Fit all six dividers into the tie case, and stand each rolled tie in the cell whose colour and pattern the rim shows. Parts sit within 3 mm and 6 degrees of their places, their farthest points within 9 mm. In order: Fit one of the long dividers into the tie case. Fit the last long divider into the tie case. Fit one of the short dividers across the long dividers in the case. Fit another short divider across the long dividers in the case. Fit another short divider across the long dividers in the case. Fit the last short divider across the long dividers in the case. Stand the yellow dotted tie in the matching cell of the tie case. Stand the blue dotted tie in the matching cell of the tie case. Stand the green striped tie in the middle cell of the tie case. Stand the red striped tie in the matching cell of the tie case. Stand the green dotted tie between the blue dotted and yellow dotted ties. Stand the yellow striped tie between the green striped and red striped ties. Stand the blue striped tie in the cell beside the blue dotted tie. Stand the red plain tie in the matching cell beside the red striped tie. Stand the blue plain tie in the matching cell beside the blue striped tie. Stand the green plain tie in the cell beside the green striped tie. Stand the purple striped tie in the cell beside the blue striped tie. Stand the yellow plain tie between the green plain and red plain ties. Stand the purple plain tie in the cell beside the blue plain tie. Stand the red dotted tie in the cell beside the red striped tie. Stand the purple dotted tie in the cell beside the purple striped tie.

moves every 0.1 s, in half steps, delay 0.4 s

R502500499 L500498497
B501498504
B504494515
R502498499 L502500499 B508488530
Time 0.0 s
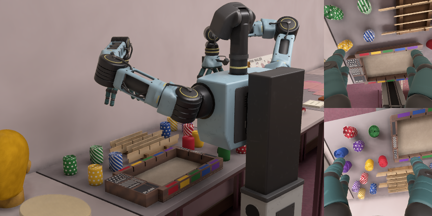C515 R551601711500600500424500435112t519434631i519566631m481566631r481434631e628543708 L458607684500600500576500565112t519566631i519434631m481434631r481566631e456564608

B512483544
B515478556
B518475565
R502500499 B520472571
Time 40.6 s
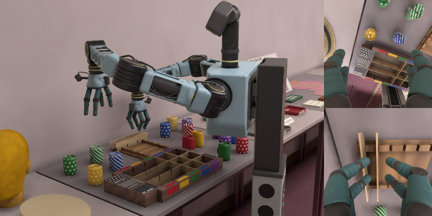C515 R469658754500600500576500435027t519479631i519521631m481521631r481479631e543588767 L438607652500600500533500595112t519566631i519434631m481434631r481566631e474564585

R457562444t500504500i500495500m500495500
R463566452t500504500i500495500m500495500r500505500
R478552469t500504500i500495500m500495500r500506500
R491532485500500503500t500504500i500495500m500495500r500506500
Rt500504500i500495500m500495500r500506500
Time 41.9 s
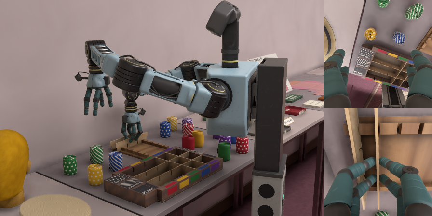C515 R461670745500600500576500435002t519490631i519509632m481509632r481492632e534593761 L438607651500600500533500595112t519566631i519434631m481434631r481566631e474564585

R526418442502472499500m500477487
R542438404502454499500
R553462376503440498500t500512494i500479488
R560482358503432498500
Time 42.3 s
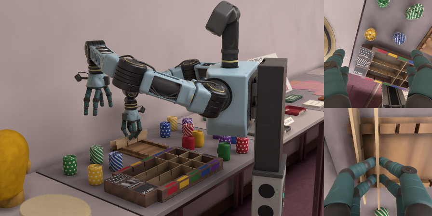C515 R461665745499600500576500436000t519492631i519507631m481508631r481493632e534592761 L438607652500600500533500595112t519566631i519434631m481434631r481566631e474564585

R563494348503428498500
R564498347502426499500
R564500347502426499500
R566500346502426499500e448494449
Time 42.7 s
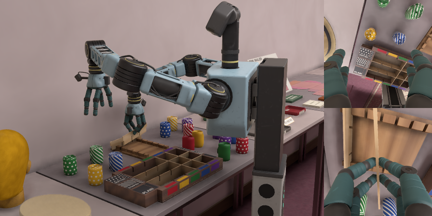C515 R467656730500600501590501457000t519492630i519506631m481507631r481493632e535586762 L438607651500600500533500595112t519566631i519434631m481434631r481566631e475564585

R566500346502426499500e442492438
R566500346502426499500
R566500346502426499500
R565500349502426499500
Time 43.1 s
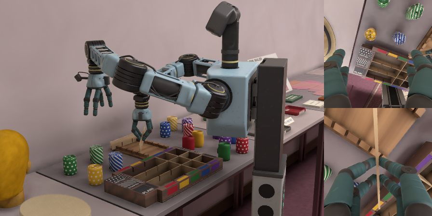C515 R477656706499600503600501496000t519492630i519506631m481507631r481493632e531585758 L438607651500600500533500595112t519566631i519434631m481434631r481566631e474564585

R563500353501428502500
R559502364501434502500
R553502379500442500500
R544506400500452500500
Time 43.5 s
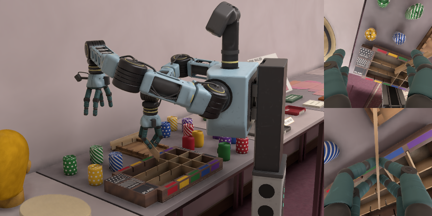C515 R487656681498600505593500536000t519492630i519506631m481507631r481493632e521584748 L438607651500600500533500595112t519566631i519434631m481434631r481566631e474564585

R534508423498462501500
R523506452498476501500
hold
hold
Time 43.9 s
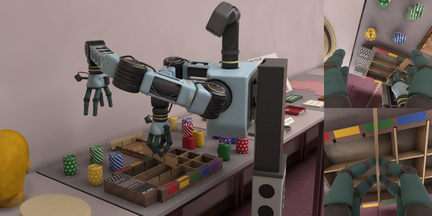C515 R495656659496600505574499567000t519492630i519506631m481507631r481493632e512585731 L438607651500600500533500595112t519566631i519434631m481434631r481566631e475564585

hold
R503500500
hold
hold
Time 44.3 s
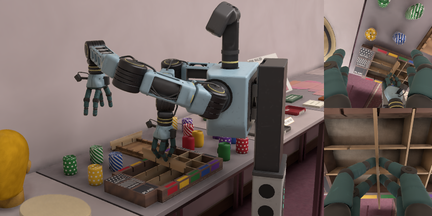C515 R499657651495600505564500576000t519492630i519506631m481507631r481493632e510586723 L438607651500600500533500595112t519566631i519434631m481434631r481566631e474564585

hold
R502500503
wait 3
R504498502500502500500
R504500502497504500500
R505512504
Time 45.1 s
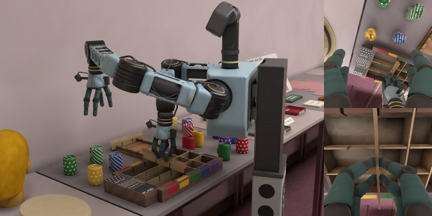C515 R499657651495600504564500576000t519492630i519506631m481507631r481493632e510586723 L438607651500600500533500595112t519566631i519434631m481434631r481566631e474564585

R504528502500502500500
R504540502501502502500
R503542500
R504534499
R506524498499500498500
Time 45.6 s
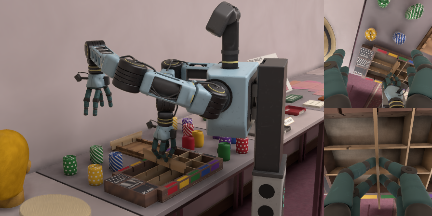C515 R499658651495600503566501575000t519492630i519506631m481507631r481493632e510586723 L438607651500600500533500595112t519566631i519434631m481434631r481566631e474564585

R506518498498500497500
R504516499496500495500
R501522502494500495500
R501524504494500495500
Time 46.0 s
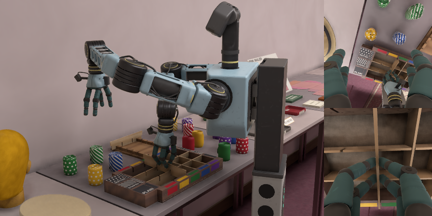C515 R499665651495600504566500575000t519492630i519506631m481507631r481493632e509589722 L438607651500600500533500595112t519566631i519434631m481434631r481566631e474564585

R501526504494500495500
R501526504496500495500
R501520502
hold
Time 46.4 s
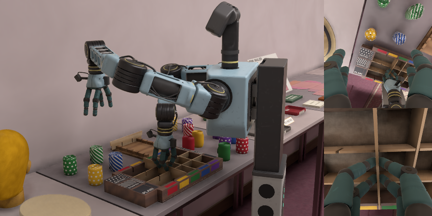C515 R499668651498600502566500575000t519492630i519506631m481507631r481493631e509591723 L438608651500600500533500595112t519566631i519434631m481434631r481566631e474564585

hold
hold
hold
R501504502t500506498i500489495m500488495r500513494
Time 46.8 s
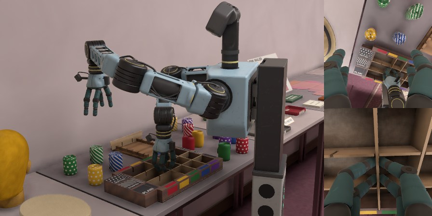C515 R499671651500600499566500575000t519492630i519506631m481507631r481493631e510594724 L438607651500600500533500595112t519566631i519434631m481434631r481566631e474564585

Rt500499500i500499500m500499500r500499500
R501502502t500498500i500502500m500502500r500498500
R501498502t500496500i500504500m500504500r500496500
R503478500t500490500i500512499m500512499r500488499
R500454507500502500500t500486500i500515499m500514499r500486499
R489440541500516500500t500492501i500511500m500510500r500490500
R475442582500534500500
R458458623500550500500i500501500m500501500r500499500
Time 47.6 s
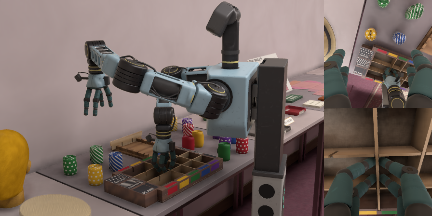C515 R499671651500600499566500575003t519489630i519509631m481510631r481490632e510594724 L438607651500600500533500595112t519566631i519434631m481434631r481566631e474564585

R449474647500560500500
R446486660500564500500
R447492664503568500500e570484605
R446494665503568500500e571486589
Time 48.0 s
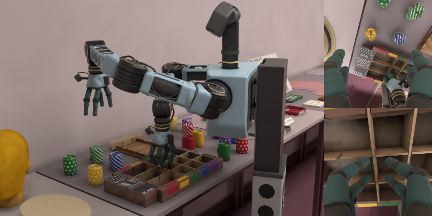C515 R497663656500600499571500570027t519478631i519521631m481521631r481479631e511590730 L438607651500600500533500595112t519566631i519434631m481434631r481566631e475564585

R444494664503568500500 Le498502504
R444494664502568499500e566496566
R444494664502568499500
R447498667502568499500
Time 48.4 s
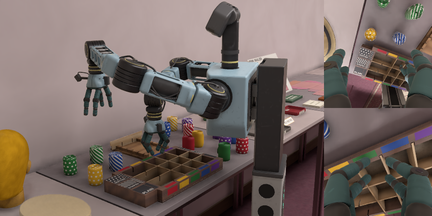C515 R489660681500600499591501542026t519479631i519521631m481521631r481479631e521587748 L438607651500600500533500595112t519566631i519434631m481434631r481566631e474564585

R444496667503568500500
R444494667503568500500
R444494664503568500500
R448494656501566502500
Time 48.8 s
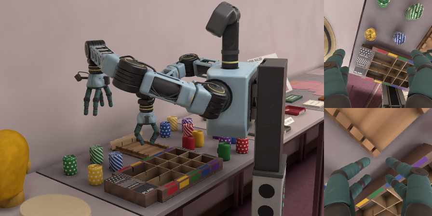C515 R480659707500600499600500505026t519479631i519521631m481521631r481479631e533586760 L438607651500600500533500595112t519566631i519434631m481434631r481566631e474564585

R453496642503560500500
R460496622503552500500
R467496598503542500500
R479496564
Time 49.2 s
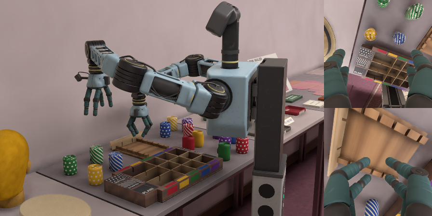C515 R471658734501600499595499467026t519479631i519521631m481521631r481479631e539587765 L438607652500600500533500595112t519566631i519434631m481434631r481566631e474564585

R489498531502514503500
hold
hold
hold
